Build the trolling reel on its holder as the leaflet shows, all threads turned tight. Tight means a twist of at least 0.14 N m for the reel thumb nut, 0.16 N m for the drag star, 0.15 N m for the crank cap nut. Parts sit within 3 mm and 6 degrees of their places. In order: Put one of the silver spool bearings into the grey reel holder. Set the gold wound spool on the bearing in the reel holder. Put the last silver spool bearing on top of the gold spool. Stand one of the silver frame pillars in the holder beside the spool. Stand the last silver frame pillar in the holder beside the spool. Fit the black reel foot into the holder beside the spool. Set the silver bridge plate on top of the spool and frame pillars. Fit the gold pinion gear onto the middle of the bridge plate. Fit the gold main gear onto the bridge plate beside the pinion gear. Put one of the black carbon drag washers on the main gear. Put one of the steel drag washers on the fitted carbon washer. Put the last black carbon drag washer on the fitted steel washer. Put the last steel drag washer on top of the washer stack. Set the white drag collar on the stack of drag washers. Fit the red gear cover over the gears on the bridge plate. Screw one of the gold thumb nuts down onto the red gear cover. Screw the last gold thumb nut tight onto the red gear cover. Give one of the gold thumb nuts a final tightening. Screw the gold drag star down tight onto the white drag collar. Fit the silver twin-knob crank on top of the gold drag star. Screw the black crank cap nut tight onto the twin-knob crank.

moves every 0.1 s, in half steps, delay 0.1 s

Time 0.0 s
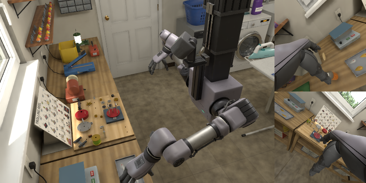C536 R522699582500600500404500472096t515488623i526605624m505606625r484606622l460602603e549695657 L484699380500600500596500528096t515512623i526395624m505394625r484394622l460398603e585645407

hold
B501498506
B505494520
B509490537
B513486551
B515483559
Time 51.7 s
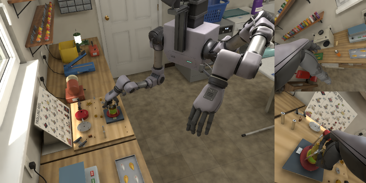C536 R433756560497600499402497481008t515529608i522559610m505545564r488542557l472539552e520733613 L544642398500600500569500573096t515512623i526395624m505394625r484394622l460398603e618587472

Rt500499500i500501500
R500500500t500499500i500501500
Rt500497500i500503500
Rt501494500i501508500m500499503r500499503l500499502
Rt501497500i501507500m500499506r500499505l500499504
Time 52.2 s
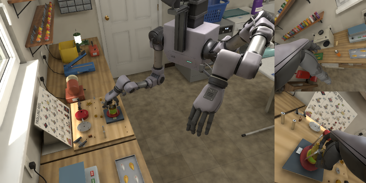C536 R433756560497600499402497481013t515526608i522562610m505545564r488542557l472539552e520733613 L544642398500600500569500573096t515512623i526395624m505394625r484394622l460398603e618587472

Rt500500501i500503500m500500506r500498506l500499505
R500496500m500500507r500499506l500499505
R500484500t500502500i500497499
R500466498i500500499
R499444492500496500500i500501500r500500501
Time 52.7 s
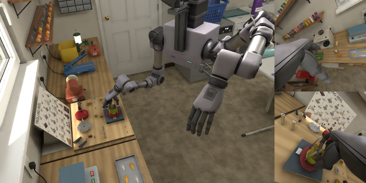C536 R434753560497600499402497481015t515525608i523566609m505544574r489540565l473538559e520733612 L544642398500600500569500573096t515512623i526395624m505394625r484394622l460398603e618587472

R495430478500492500500
R490442447500482500500
R486466417500472500500
R484492401500466500500
R482514397500466500500
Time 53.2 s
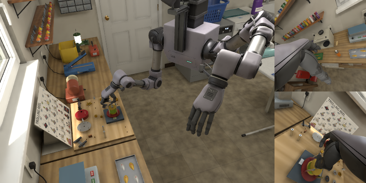C536 R431740546497600499406497465015t515526608i523567609m505544574r489540566l473538559e513732599 L544642398500600500569500573096t515512623i526395624m505394625r484394622l460398603e618587472

R482530399498466500500
R484538401498466500500
R484546405498468500500
R485550411498470500500
R487550423498474500500
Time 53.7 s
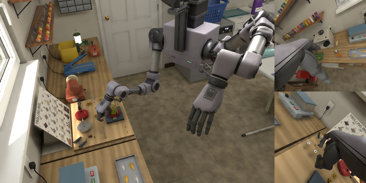C536 R426749519498600498422497438015t515526608i523567610m505544574r489540566l473538559e508727582 L544642398500600500569500573096t515512623i526395624m505394625r484394622l460398603e618587472

R488548437498478500500
R493538459498486500500
R495530476498492500500
R497520492
hold
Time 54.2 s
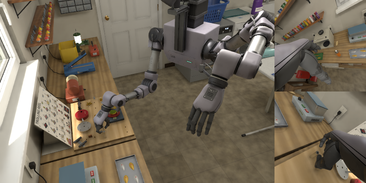C536 R424760506499600497432497427015t515526608i523567610m505544574r489540566l473538559e503724575 L544642398500600500569500573096t515512623i526395624m505394625r484394622l460398603e618587472

R500502502500500500500
hold
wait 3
R500512498i500499500
R498522496t501506499i500494498m500500499r500500499l500500499
R500526498t500501500i500499500m500499500r500500501l500500501
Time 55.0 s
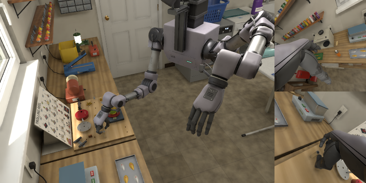C536 R424761506499600497432497427015t515526608i523567610m505544574r489540566l473538559e503724576 L544642398500600500569500573096t515512623i526395624m505394625r484394622l460398603e618587472

R500520500t500504499i500496499m500500499r500500499l500501500
R500512500t499499501i500502501m500500501r500500501l500500501
R500504500
Rt500498501
R500500500
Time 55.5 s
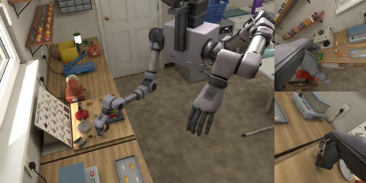C536 R424765506499600497432497427011t515528608i523565609m505543575r489540566l473538560e503724576 L544642398500600500569500573096t515512623i526395624m505394625r484394622l460398603e618587472

Rt500502500i500498500
Rt500506500i500495500r500500499
hold
Ri499495500
Ri499495500
Rt500501500i500495500
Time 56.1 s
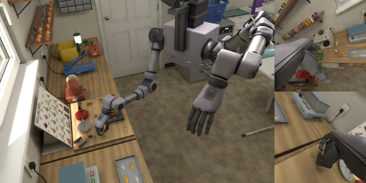C536 R424765506499600497432497427004t515533609i522560610m505543575r489540566l473538560e503724576 L544642398500600500569500573096t515512623i526395624m505394625r484394622l460398603e618587472

Rt500498499i500500499m500500499
Rt501501498i500498498m500500498r500500499l500500499
R500498500t501503498m500500497r500500497l500500497
R500490500t501504499i500496499m500500497
R500476500500498500500t500504499m500500497r500500497l500500497
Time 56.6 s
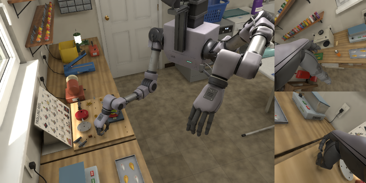C536 R424765506499600497432497427003t516533608i522557609m505543573r489540564l473538559e503724576 L544642398500600500569500573096t515512623i526395624m505394625r484394622l460398603e618587472

R500460504500496500500i500496499m500500497r500500497
R502448514500492500500m500500497l500500498
R502442530500484500500t501504499i500496498m500500497r500500497l500500498
R503440544500474500500m500500497r500501498l500500498
R505442554500466500500
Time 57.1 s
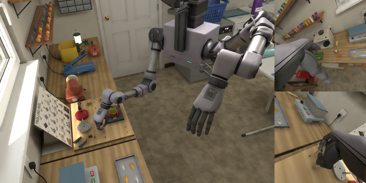C536 R424754509498600497437497422002t515533608i522556609m505544568r489540560l473538555e501724578 L544642397500600500569500573096t515512623i526395624m505394625r484394622l460398603e618587472

R507448560500464498500m500501498r500501499l500501499
R507454560502464498500
R505458560502462498500
R505462560500462498500m500500499r500501499l500501499
R506464564500464498500
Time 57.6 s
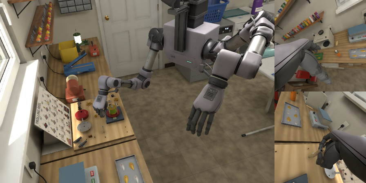C536 R426740524499600497466497406002t515533608i522556609m505545565r488541558l473538553e490726594 L544642398500600500569500573096t515512623i526395624m505394625r484394622l460398603e618587472

R507468562500464498500
R505472560500464498500
R503476558500464498500
R505480554500466498500
R506486546500472498500
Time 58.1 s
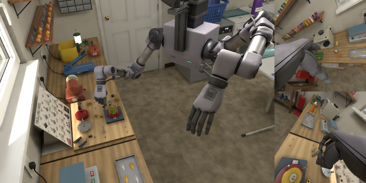C536 R428732541500600497500497400002t515533608i522556609m505544564r488542557l472539552e475719619 L544642398500600500569500573096t515512623i526395624m505394625r484394622l460398603e618587472

R505492540500478498500
R501500526500484498500
R500508518500490500500
hold
hold
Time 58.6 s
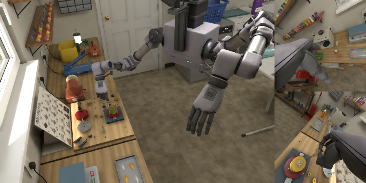C536 R429730550501600497519497402002t515533608i522556609m505544564r488542557l472539552e469710633 L544642398500600500569500573096t515512623i526395624m505394625r484394622l460398603e618587472

R500500500500500498500
R500500500
hold
hold
hold
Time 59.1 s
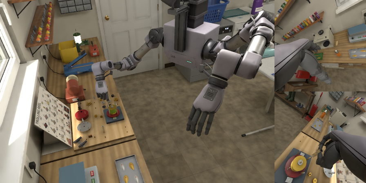C536 R429731550502600497519497402002t515533608i522556609m505544564r488542557l472539552e469710634 L544642398500600500569500573096t515512623i526395624m505394625r484394622l460398603e618587472

R500502500498500500500
R500504502496500498500
R500506502
R498508500
R500508500
R500508500
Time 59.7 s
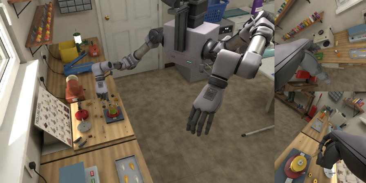C536 R429732550502600495519495402002t515533608i522556609m505544564r488542557l472539552e469710635 L544642398500600500569500573096t515512623i526395624m505394625r484394622l460398603e618587472

R500510500
R500512500
R500518502
R500528500
R502540498
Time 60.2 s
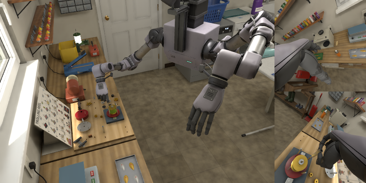C536 R429735550502600495519495402002t515533608i522556609m505544564r488542557l472539552e470711635 L544642398500600500569500573096t515512623i526395624m505394625r484394622l460398603e618587472

R502550500
R500554502
R500554500
R500552500
R500548500
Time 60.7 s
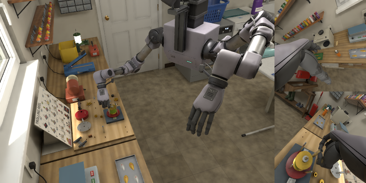C536 R429748550503600495519495402002t515533608i522556609m505544564r488542557l472539552e476716632 L544642398500600500569500573096t515512623i526395624m505394625r484394622l460398603e618587472

R500532502
R500518500
R500506500
hold
hold
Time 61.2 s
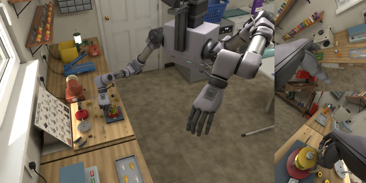C536 R429756550503600495519495402002t515534608i522556609m505544564r488542557l472539552e479719630 L544642398500600500569500573096t515512623i526395624m505394625r484394622l460398603e618587472

Rt501503499
Rt500501500i500499500
Rt500499500i500501500
hold
Rt500499500i500501500
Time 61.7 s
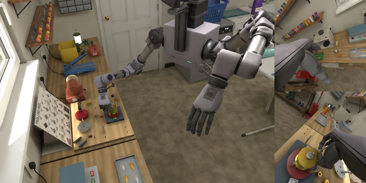C536 R429756550502600495519495402003t515532608i522557610m505544564r488542557l472539552e479719630 L544642398500600500569500573096t515512623i526395624m505394625r484394622l460398603e618587472

Rt500499500
Rt500497500i500503500
Rt500496500i500503500
hold
hold
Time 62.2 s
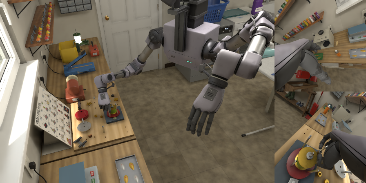C536 R429756550502600495519495402008t514529608i522561610m505544564r488542557l472539552e479719630 L544642398500600500569500573096t515512623i526395624m505394625r484394622l460398603e618587472

R500498500t501499500
R500486500i500501500m500500501
R500468500t500501500i500502500m500499503r500499503l500499502
R500446500m500499506r500499505l500499504
R499436494t500501500m500500506r500498506l500499505
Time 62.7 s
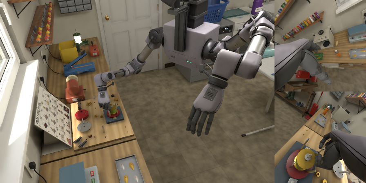C536 R429751550502600495519495402009t515529608i522562610m505544566r488542559l473539553e478718631 L544642398500600500569500573096t515512623i526395624m505394625r484394622l460398603e618587472

R490448467500504500500m500500506r500499505l500499504
R484468435500508500500l500499503
R480502418502510500500r500500502l500500502
R479532414502512502500m500500501
R482550416502512502500
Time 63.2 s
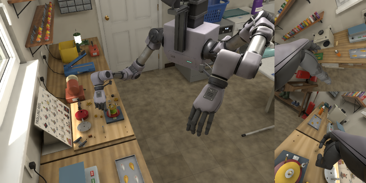C536 R425743536502600496513496401009t515529608i522563610m505543573r489540565l473538559e476719616 L544642398500600500569500573096t515512623i526395624m505394625r484394622l460398603e618587472

R485554423502510502500
R486554435502508502500
R488550449500506502500
R490542469500506502500
R494532485
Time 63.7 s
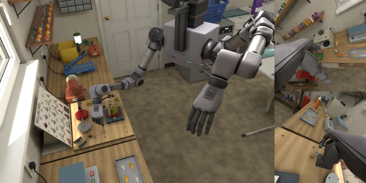C536 R421757519502600497505497400009t515529608i522563610m505543574r489540566l473538559e481720592 L544642398500600500569500573096t515512623i526395624m505394625r484394622l460398603e618587472

R499518494
hold
hold
hold
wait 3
R498512498t500498500i500503500
